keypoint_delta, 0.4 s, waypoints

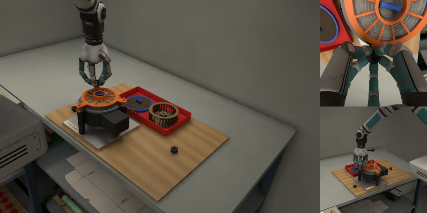R -201 501 939, 0 100 0, -94 0 33, 20, tips 0 -19 146, 17 -6 146, 10 14 146, -10 14 146, -16 -6 146. Base. Camera 652, 4 53 84, 100 -7 0

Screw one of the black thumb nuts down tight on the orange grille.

R500499500471499489528499509t500510495i488506493m492489493r508488493l513504493 B500500500
